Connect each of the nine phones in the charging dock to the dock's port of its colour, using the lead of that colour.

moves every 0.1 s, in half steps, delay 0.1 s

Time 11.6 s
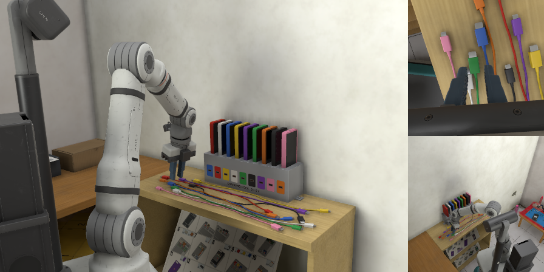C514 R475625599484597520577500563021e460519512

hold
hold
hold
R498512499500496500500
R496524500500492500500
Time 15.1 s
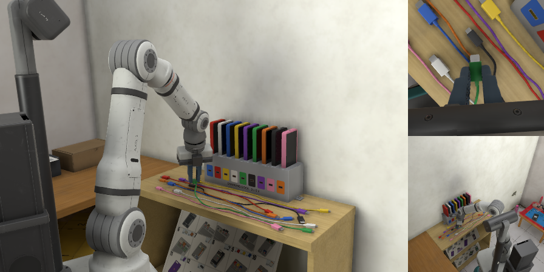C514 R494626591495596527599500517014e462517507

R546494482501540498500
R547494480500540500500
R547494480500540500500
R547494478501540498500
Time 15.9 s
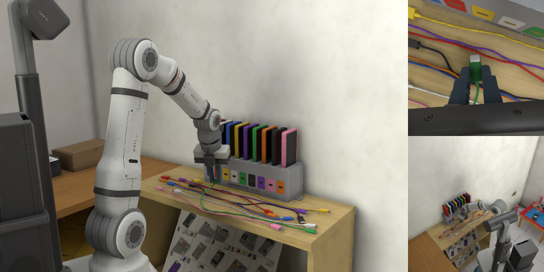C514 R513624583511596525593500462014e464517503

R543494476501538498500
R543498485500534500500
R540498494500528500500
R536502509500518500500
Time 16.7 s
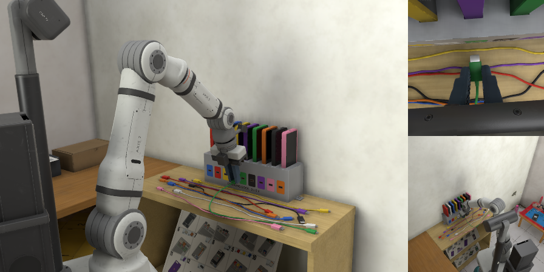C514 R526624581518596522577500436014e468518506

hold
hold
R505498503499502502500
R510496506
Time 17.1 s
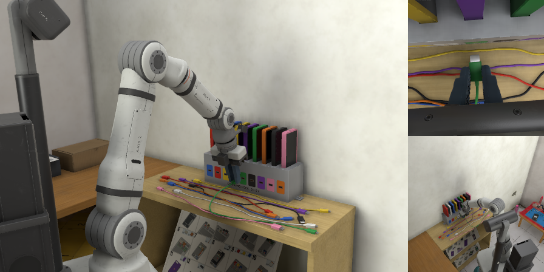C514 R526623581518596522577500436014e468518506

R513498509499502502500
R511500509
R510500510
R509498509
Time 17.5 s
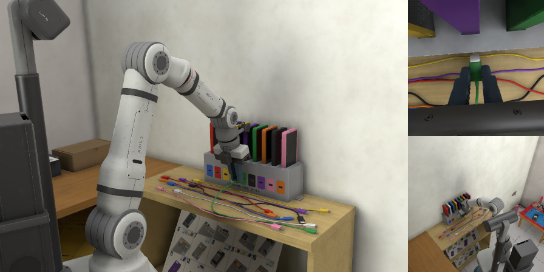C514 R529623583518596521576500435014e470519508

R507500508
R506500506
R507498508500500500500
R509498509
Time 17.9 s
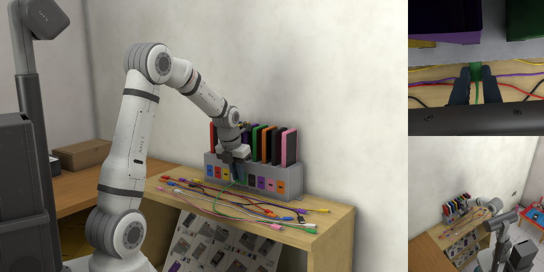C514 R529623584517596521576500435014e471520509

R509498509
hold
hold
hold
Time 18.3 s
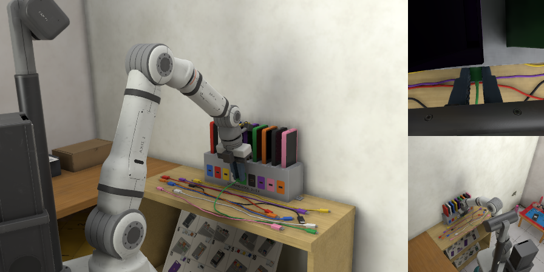C514 R530623585517597520576500435014e472520510

R507498508
R509498509
R511498513
R509498512
R510500510
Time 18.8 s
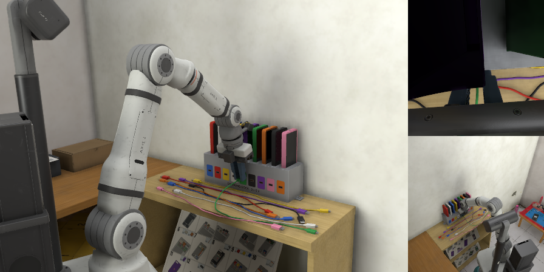C514 R531623586516597519576500435014e472521511

hold
R508500507
R503500504
R502500501
R500498500
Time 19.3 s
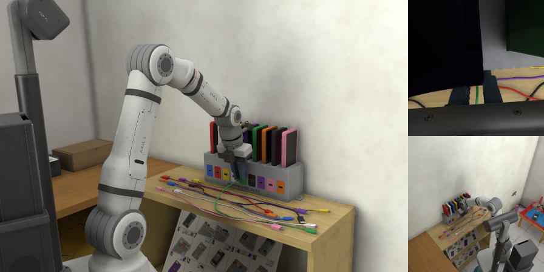C514 R531623586517596520576500435014e472520510

hold
R498498499
hold
hold
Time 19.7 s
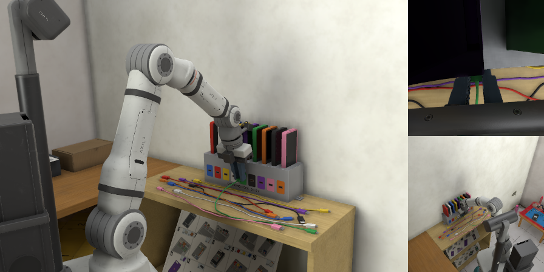C514 R531623586517596521576500435014e472520510

R498498499500500500510
R498498499500500500508
hold
hold
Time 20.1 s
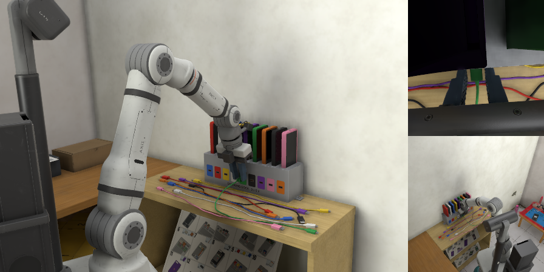C514 R530623586517596521576500435022e472520510

R499492497500498500500
R497478496
R494470494500492500500
R490470494500482500500
R482476495498470499500
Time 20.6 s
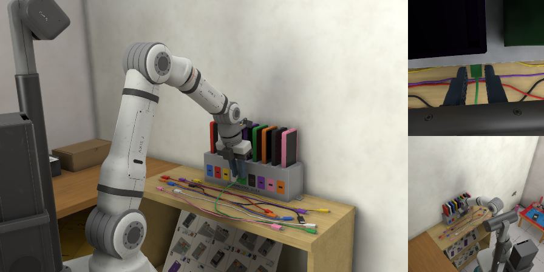C514 R529619585517596521578500438022e470519507

R478478495499464497500
R472484496499460497500
R472490496500460500500
R470496500500460500500
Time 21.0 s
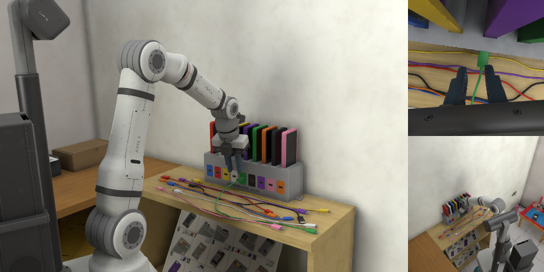C514 R526615584513596524590499456022e468518504

R467502502498460499500
R460504506498460499500
R455506507499460502500
R452508508499460502500
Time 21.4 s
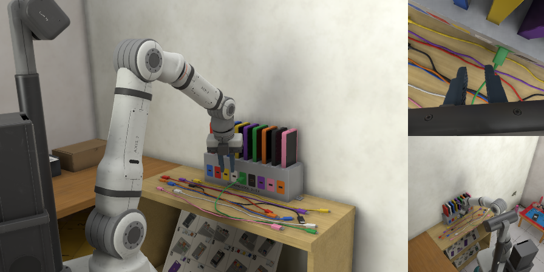C514 R518616585505596526599498486022e466517503

R450508507499460502500
R448510508500460500500
R445510508500458500500
R442512507498458499500
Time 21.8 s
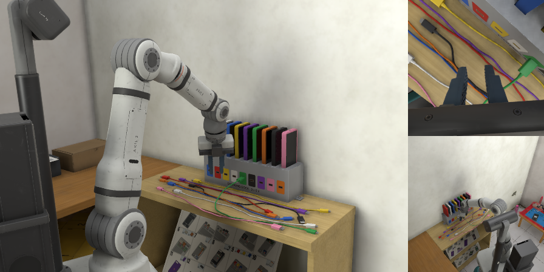C514 R509617586498596527599499510022e465517503

R441512508497460501500
R441512508499460502500
R441512508499460502500
R439514507499460502500
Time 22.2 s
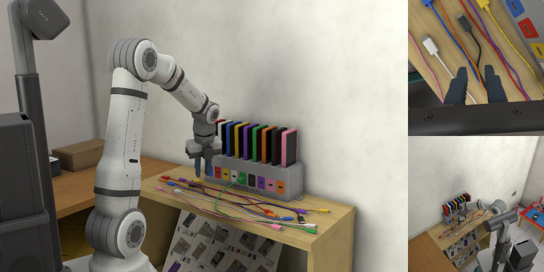C514 R496620588490597524591499541022e462517504

R437514506500460500500
R437516506500460500500
R440514506500462500500
R449514506499468502500
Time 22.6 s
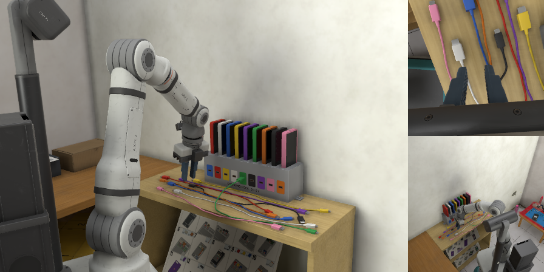C514 R485622589485597520578499562022e461517506

R463510505499476502500
R478506502499486502500
R490502501500494500500
hold
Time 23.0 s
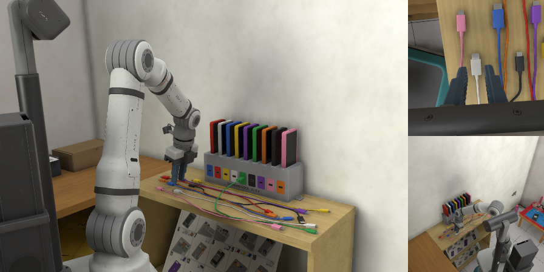C514 R477625590481597517566500575022e460518508

hold
R503514499502502501500
R503528499500504500500
R503536499500504500500
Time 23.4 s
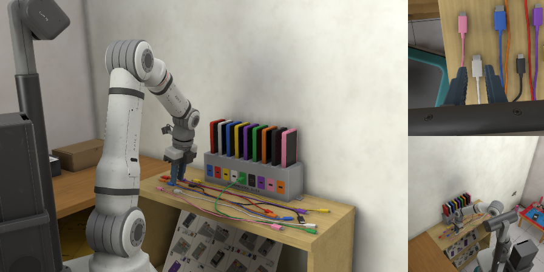C514 R477626590481597517566500575022e461518509

R501534498500504500500
R501530498
R500524500
R500516500
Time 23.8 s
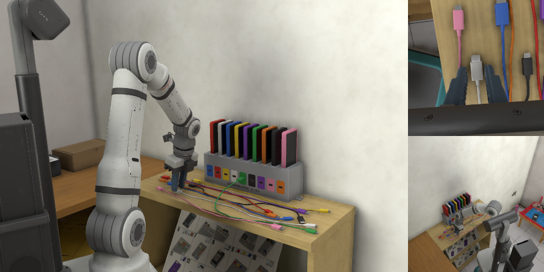C514 R477632590481597518568500574022e462519512

hold
hold
hold
R500500500500500500477
hold
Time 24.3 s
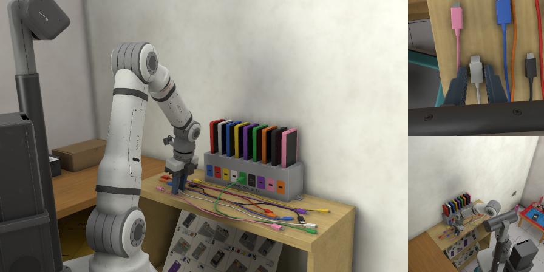C514 R477634590481597518568500574022e462519513

hold
hold
hold
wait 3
R500486500
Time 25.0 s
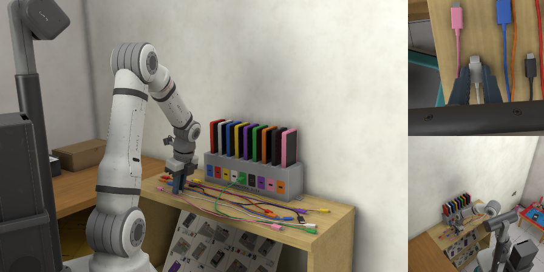C514 R477634590481597517568500574014e462519513

R503472499500502500500
R510466499500510500500
R517474498500520500500
R526484498500530500500
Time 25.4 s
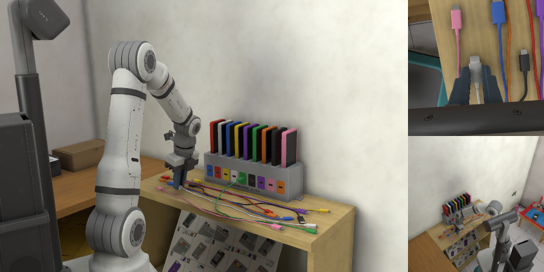C514 R479629590482597519572500569014e461518509

R530490499500534500500
R535492499500538500500
R536494497500540500500
R536494497500540500500
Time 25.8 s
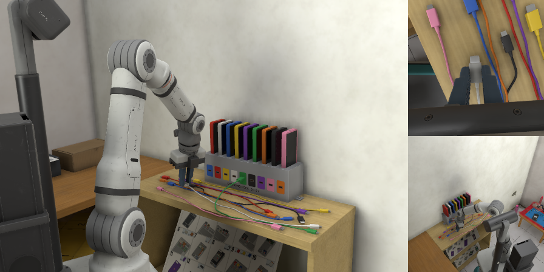C514 R486627589487597523587500548014e462518507

R534494496500538500500
R534494496500538500500
R534494496501540498500
R536494497501540498500
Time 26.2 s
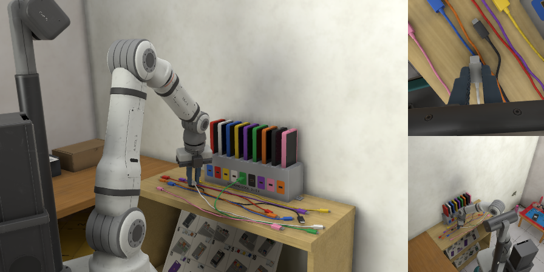C514 R492626589493597525596500527014e462517506

R536494497500538500500
R536494497500538500500
R535494494500540500500
R535494494501540498500
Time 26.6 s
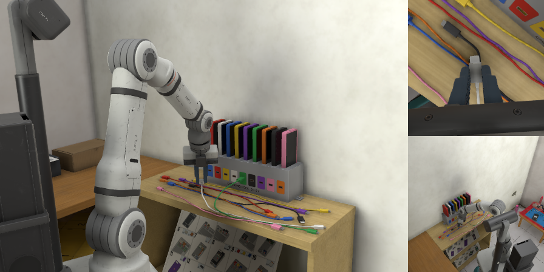C514 R500625588501597526600500496014e463517505

R535494494500540500500
R537496495500538500500
R536496493500538500500
R536496493501538498500
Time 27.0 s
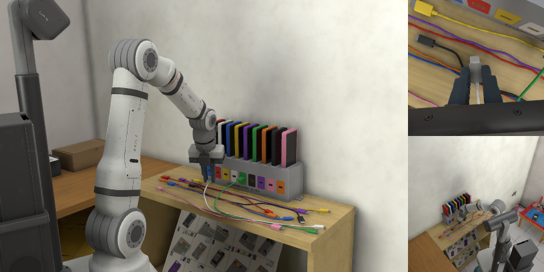C514 R507624586508597525595500470014e463517505

R534494492501540498500
R536496493500540500500
R536496493500538500500
R535498499500532500500
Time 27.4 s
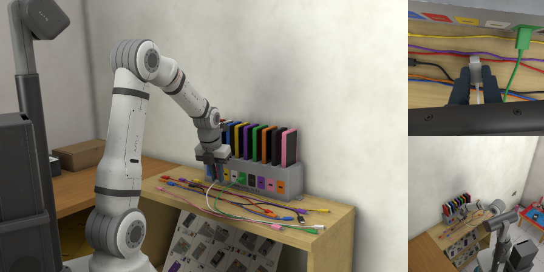C514 R513624585514596522585500448014e464517505

R533498507500526500500
R530502516500516500500
R525504521500508500500
R515504515
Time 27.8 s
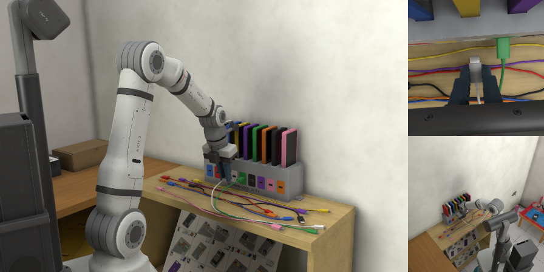C514 R520624587517596520576500435014e467519508

hold
hold
hold
hold
R504500505
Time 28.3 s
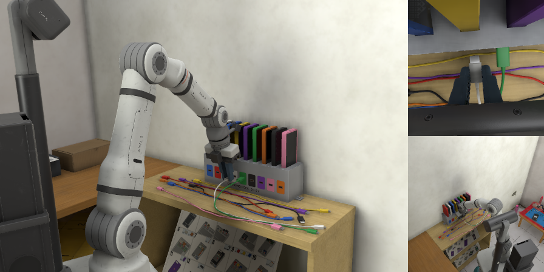C514 R521624588517596520576500435014e468519510

R507500508500502500500
R509500509
R507498508
R507498508
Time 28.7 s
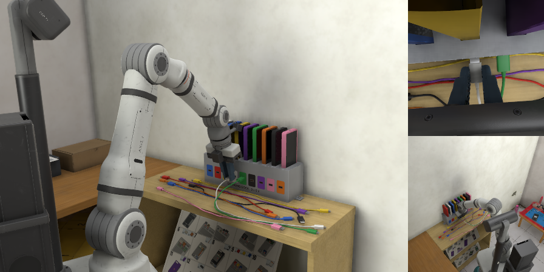C514 R522624590518596519575500434014e469520512

R509500509
R510500510
R511500513500500500500
R513500514
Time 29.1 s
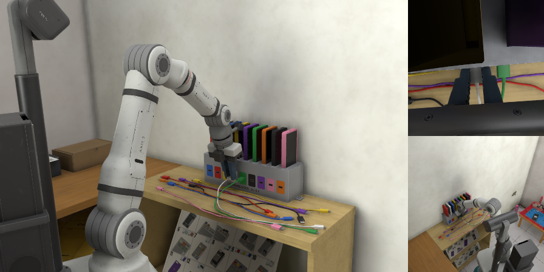C514 R524624591517597519575500434014e470521513

R511500513
R509500512
hold
R505500507
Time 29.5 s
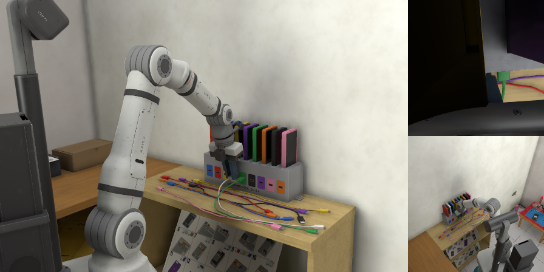C514 R524624592516597518575500434014e471521514

R503500504
R502500501
R498500499
hold
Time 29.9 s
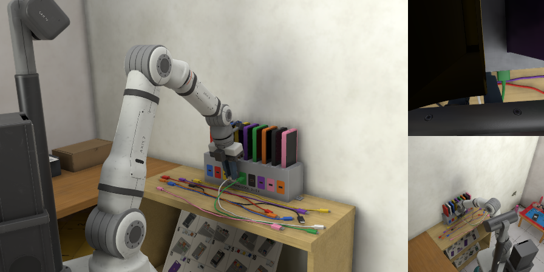C514 R524624592517597519575500434014e471521514

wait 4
R497498498
hold
hold
R497498498500500500510
R497498498499500502507
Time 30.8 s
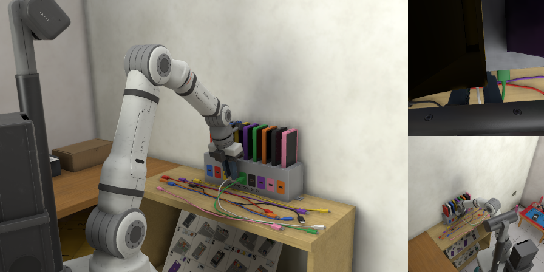C514 R524624592518596519575499434014e470521513

hold
hold
R501492498500500500496
R497478496
